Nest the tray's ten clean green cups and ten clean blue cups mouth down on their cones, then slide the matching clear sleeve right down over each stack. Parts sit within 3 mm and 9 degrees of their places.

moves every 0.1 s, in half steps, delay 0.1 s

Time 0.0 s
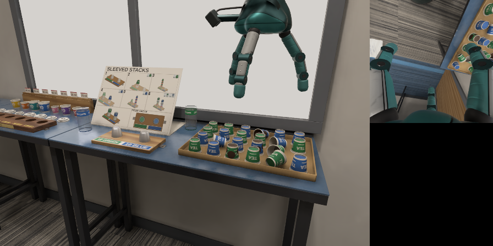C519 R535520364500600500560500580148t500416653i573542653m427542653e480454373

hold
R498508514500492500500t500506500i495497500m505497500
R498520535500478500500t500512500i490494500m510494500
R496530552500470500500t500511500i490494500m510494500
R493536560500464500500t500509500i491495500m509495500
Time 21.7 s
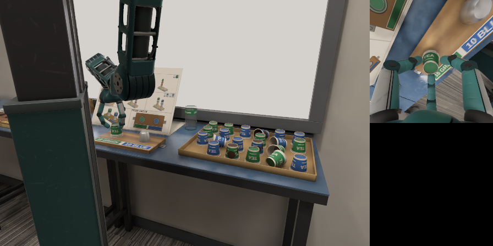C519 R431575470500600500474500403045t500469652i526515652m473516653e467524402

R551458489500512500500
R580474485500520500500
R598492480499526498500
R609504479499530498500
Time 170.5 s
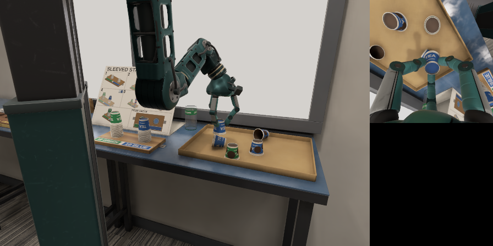C519 R528564444501600500400501504031t500478652i522512652m478513652e484527389

R427486516501462502500
R427486516501462502500
R429486515501462502500
R429486515499462503500
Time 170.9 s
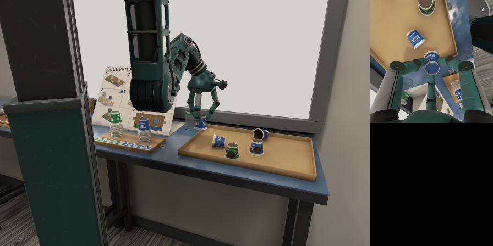C519 R512561447501600500403501475031t500479652i521512652m478513652e481528383

R431486516499462503500
R431486516501462502500
R431486516501462502500
R430486514500462500500
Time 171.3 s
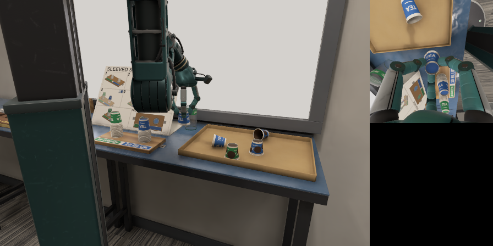C519 R497558450500600500414500448031t500479652i521512652m478513652e481528381

R430486516501462502500
R430486516499462503500
R430486516499462503500
R430486516501462502500
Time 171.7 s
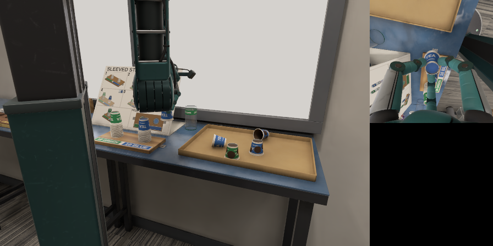C519 R481554453500600500433500426031t500479652i521512652m478513652e481528383

R429486515501462502500t500503499i495498498
R429490515500462500500i494497498
R437500513500468500500t500502499i496498499m504497498
R451508510499474503500t500503499m505497498
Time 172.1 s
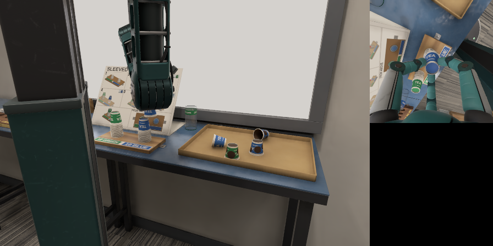C519 R466552457501600500456501410031t500479652i521512652m478513652e480527387

R474508507499486503500t500502499i496498499m504497498
R492504502501496502500
Ri496498498
hold
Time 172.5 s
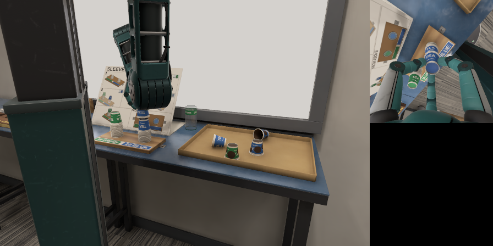C519 R461554458500600500465500406031t500478652i521512652m478512652e479527389

R500502500
R501518502
R504536503
R503544501
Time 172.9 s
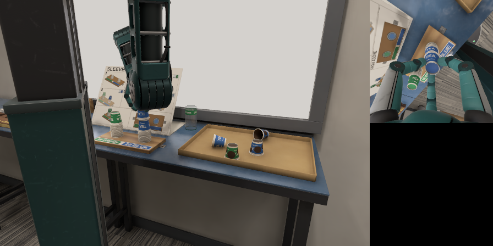C519 R461556458500600500464500407031t500478652i521512652m479512652e479527388

R500542500
R497532499
R498522501i497499499m503498499
R500512500t500501500i499499500m501499500
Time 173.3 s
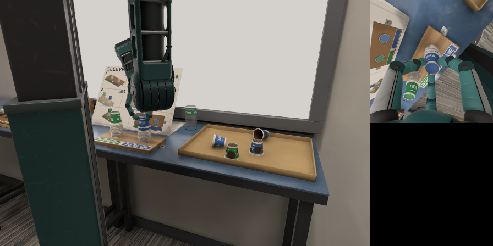C519 R461564458500600500464500407031t500478652i521512652m479512652e481528385

R500506500t500499500i500500499m499500500
R500504500t500499500i501500500
Rt500498500i501501500m499501500
Rt500498500i502501500m498501500
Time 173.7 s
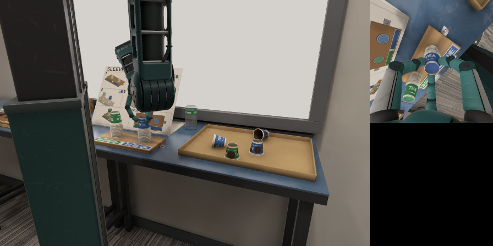C519 R461565458500600500464500407034t500476653i523513652m477513652e481528384

Rt500493500i505503500m495503500
hold
Ri502501500m498501500
Rt500498500
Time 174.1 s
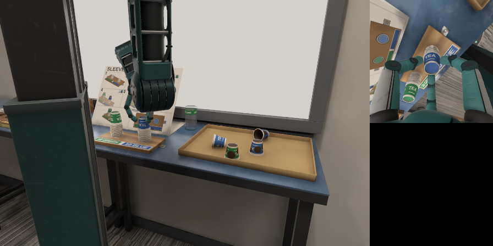C519 R461565458500600500464500407045t500470653i527516652m473516652e481528384

R500486500
R500464500
R512456498500506500500t500494500i505503500m495503500
R536466495498518501500t500493500i506504500m493504500
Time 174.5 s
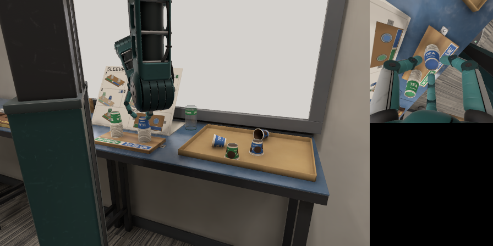C519 R461560458500600500464500407046t500469653i527515652m473515652e480528385

R554482492496528500500
R564496489496532500500
R568508487496536502500
R567514490496536502500
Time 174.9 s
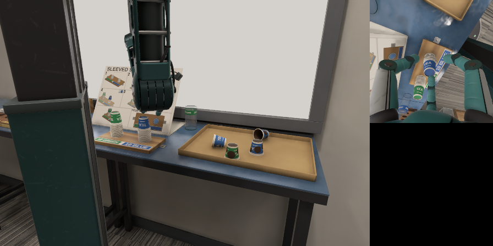C519 R473558456499600498445498416060t500462653i533519652m467519652e481528385

R567514490496536502500
R566516488498536501500
R564516489498534501500
R564516489498534501500
